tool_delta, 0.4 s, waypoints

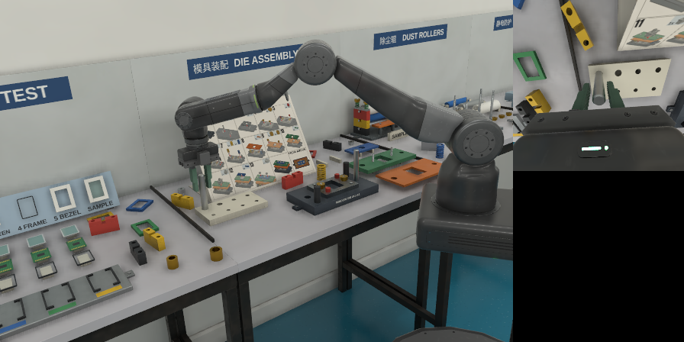R -197 503 1239, 0 100 0, 85 0 53, 32. Base. Camera 600, -2 35 94, 100 7 0

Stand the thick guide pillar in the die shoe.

R500501531 B500500500
